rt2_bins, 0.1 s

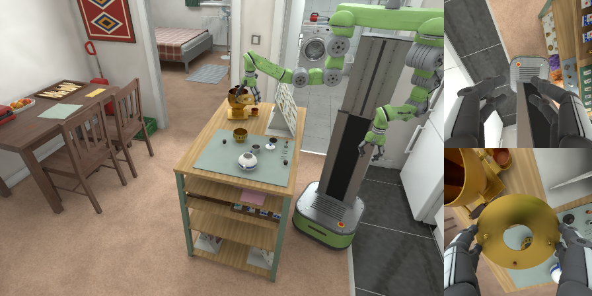R 304 -608 1089, 0 -3 -100, -3 100 -3, 126, tips 19 -74 146, 18 74 146, -18 75 146, -18 -74 146. L 237 133 935, 0 0 -100, 0 -100 0, 40, tips 18 28 146, 18 -28 146, -18 -28 146, -18 28 146. Base. Camera 1587 211 1794, -63 -51 -58, -62 78 -2

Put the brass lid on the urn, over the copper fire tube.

0 117 113 133 128 129 111 19 128 128 128 128 128 128 128 128 128 128 128 128 128 128 128 128 128 128 174 128 128 128 128 128 128 128 128 128 128 128 128 128 128 128
